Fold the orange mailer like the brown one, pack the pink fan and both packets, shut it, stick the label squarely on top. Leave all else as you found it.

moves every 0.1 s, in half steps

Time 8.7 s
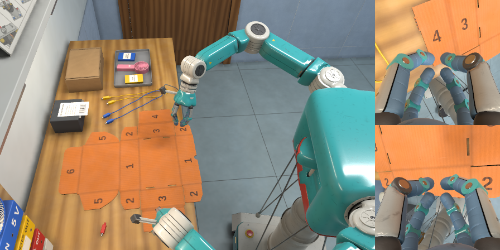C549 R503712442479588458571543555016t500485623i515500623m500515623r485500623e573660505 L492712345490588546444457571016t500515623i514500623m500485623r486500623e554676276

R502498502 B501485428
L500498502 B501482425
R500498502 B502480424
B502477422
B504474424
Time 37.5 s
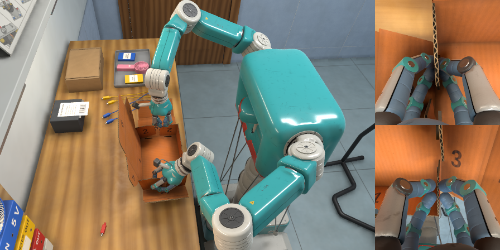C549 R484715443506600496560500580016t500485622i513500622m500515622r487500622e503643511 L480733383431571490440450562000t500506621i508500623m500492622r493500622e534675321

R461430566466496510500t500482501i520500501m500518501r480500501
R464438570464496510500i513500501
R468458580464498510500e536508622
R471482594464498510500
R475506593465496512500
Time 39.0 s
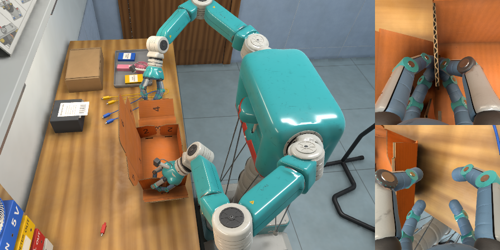C549 R471716475489578438549558564051t500467623i532500623m500532623r468500623e520659564 L480733383431571490440450563000t500506621i508500623m500492622r493500622e534675321

R514502463e487488483
R517492445502500506500
R509476437505500516500
R505470436505502520500
R503472434503502522500
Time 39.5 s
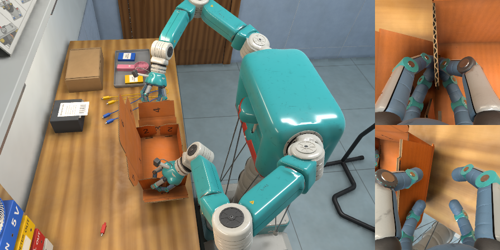C549 R474714463483578440545560566051t500468623i532500623m500532623r467500623e515653555 L480733383431571490440450563000t500506621i508500623m500492622r493500622e534675321

R500482430505502524500
R500492430507504524500
R502502432509508526500
R501512438513510525500r499500501
R499516450515512523500e474494425
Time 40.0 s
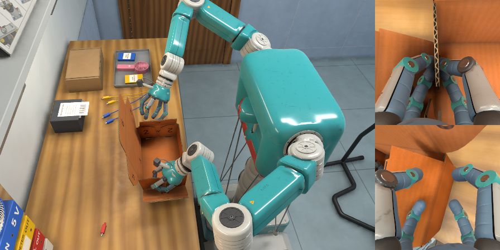C549 R473712444461576448533564569051t500468623i532500623m500532623r469500622e508646537 L480733383431571490440450563000t500506621i508500622m500492622r493500622e534675321

R500518466517516519500
R503522476519516517500
R503526482519518515500r494500502
R503530488519518513500r492500502
R506534492518516509500
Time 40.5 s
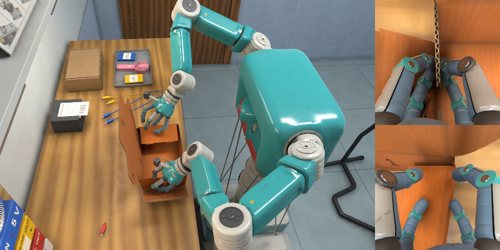C549 R473718438442575468534557575051t500468623i532500623m500533623r472500622e503646519 L480733384431571490440451563001t500506621i508500622m500492622r493500622e534676321

R506536496518516505500r491500503
R504542500518516503500r490500503
R504538502518514501500t500505500i495500500r502500501e497508448
R502534506516512501500i500500501m500499500r505500500
R503534510512510499500t500505500i499500500
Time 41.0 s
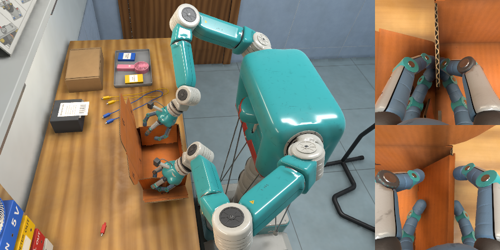C549 R474724437436575487541548578051t500471623i535500624m500535624r470500622e502647505 L480733383431571490440451563001t500506621i508500622m500492622r493500622e534676321

R499536514t500505500i498500499
R497538516t500505500i497500499m500498499r503500501
R495538518t500505500i498500499m500498499r497500502
R495538520t500505500i499500499m500498499
R493538522t500505500m500499500r495500503
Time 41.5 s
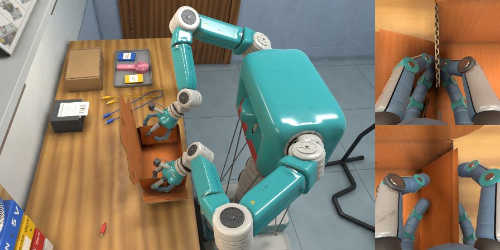C549 R475726437435575488541549577046t500478623i540500623m500538623r475500619e502648505 L480733383431571490440451563001t500506621i508500622m500492622r493500622e534676321

R493538522t500505500i499500500m500499500r494500504
R493538524t500505500i499500500m500499500r493500504
Rt500505500i499500500m500499500
Rt500505500i499500500m500499500
R493536526t500505500m500499500r492500505
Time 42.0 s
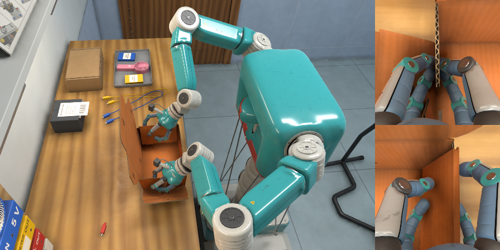C549 R475726437435575487542549576040t500486623i541500623m500540623r476500618e502649505 L480733383431571490440450563001t500506621i508500622m500492622r493500622e534676321

Rt500505500i499500500
Rt500505500m500499500
Rt500505500
Rt500505497i491500499m500491499r499500504
Rt500515490i474500493m500474493r514500498
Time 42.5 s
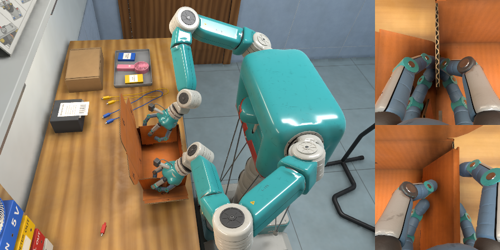C549 R475726437435575487542549576035t500491624i540500623m500539623r476500618e501649505 L480733383431571490440450563001t500506621i508500622m500492622r493500622e534676321

Rt500524480i460500482m500460482r527500488
Rt500527476i455500476m500455475r533500482
Rt500526477m500456476
Rt500526478m500457477
Ri458500478
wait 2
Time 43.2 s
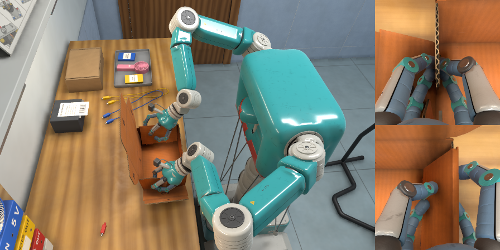C549 R474727437435575487542549577030t500492622i536500622m500536622r476500617e501649505 L480733383431571490440450563001t500506621i508500622m500492622r493500622e534676321

R495532524498492494500
R495532524488484493500
R495532522492488494500 Lm500531473r532500471
R495532518500494496500m500458478r534500480
R495532518494488494500
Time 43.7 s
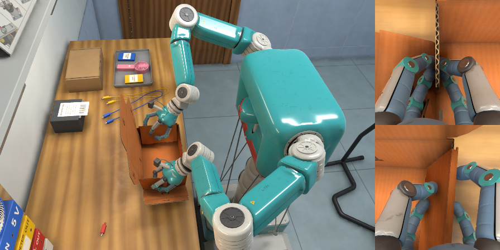C549 R475726438438574473536556574030t500492622i535500622m500536622r476500620e501650513 L480733383431571490440450563001t500506621i508500622m500492622r493500622e534676321

R493532520486482495500
R493532518490484495500r534500477
R495532516502494496500
R495534512514506497500e497502476
R495534512524516499500
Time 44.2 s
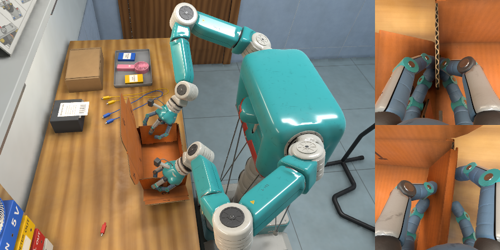C549 R475726438440573467533560573030t500492622i534500621m500535622r476500621e501651517 L481733384431571490440451563001t500506621i508500622m500492622r493500622e534676321

R495534514530522498500
R495534516532522498500
R497534518524514499500r532500480
hold
hold
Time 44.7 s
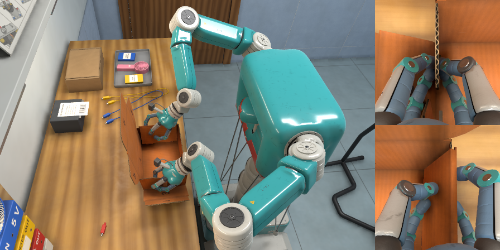C549 R474727438435575486541550576028t500493621i534500622m500534622r478500618e501649506 L481733384431572490440451563001t500506621i508500622m500492622r493500622e534676321

hold
R499514510t500515490i476500491m500475491r519500492 L498516498500500498500
R502498502t500501500i497500500m500497500r502500500 L500518500502500494500
R502490498t500498500i501500500m500501500r499500500 L500518498502500492500
R502488498t500497500i502500499m500502499r498500500 L502520498501502490500
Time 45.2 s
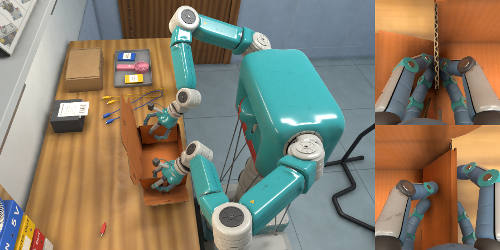C549 R475725438436576489543547577033t500491621i537500623m500537624r477500619e502648505 L480733384433574490438452562000t500506621i508500622m500492622r493500622e534675321

Rt500496500i503500499m500502499r496500500 L502522498501502488500
Rt500488501i506500500m500505500r491500502 L504522498501500488500
R498498500t500479502i508500500m500507500r486500503 L504522500501500490500
Ri508500501r483500504
Rt500488501i504500500m500502500r484500503 L502518498
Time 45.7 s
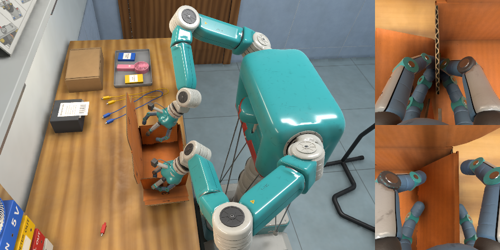C549 R475725438436576490543546578060t500471623i545500623m500544623r462500622e502647504 L481734384436576491436454562000t500506621i508500622m500492622r493500622e534675321

Ri498500500m500498500r487500502
Ri494500500m500495500
Rt500499500i493500500m500494500
R498500500i492500500m500493500r499500500
R498502500i493500500m500493500r501500500
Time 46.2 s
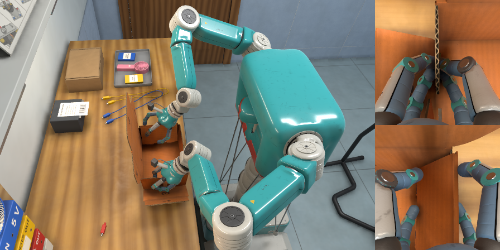C549 R475725438436576490543545578058t500468623i540500623m500539623r453500624e502647504 L481734384436576491436454562000t500506621i508500622m500492622r493500622e534675321

Ri493500500m500493500r503500500
Ri493500500m500494500r505500500
Rm500495500r506500500
Ri495500499r507500500
Rm500495499r507500500
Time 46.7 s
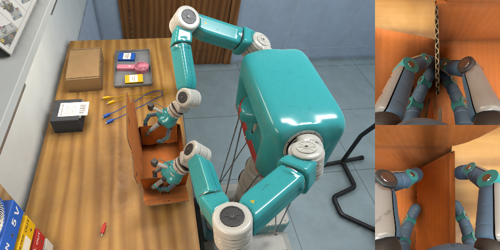C549 R475725438436577491543545578054t500468623i535500624m500535624r456500624e502647504 L481734384436576491436454562000t500506621i508500622m500492622r493500622e534675321

Rr507500500
Ri496500499
Rr505500499
Rm500495499
Rt500505500i498500500m500498500r507500499
R502504498i499500500m500499500
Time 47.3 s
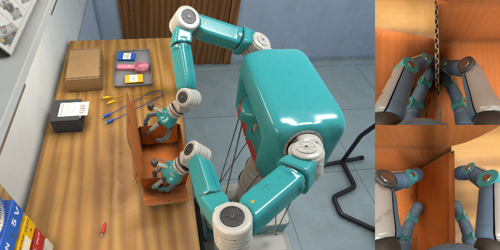C549 R475725438436577491543545578053t500468623i535500623m500534623r461500623e502647504 L481734384436576491436454562000t500506621i508500622m500492622r493500622e534675321

R502508500500502500500t500505500i499500500r505500500
R502514502t500505500i499500500m500499500r505500500
R500516504t500505500r505500500e498506496
R498516506t500505500r505500500e498504498
R498514506t500505500r505500500
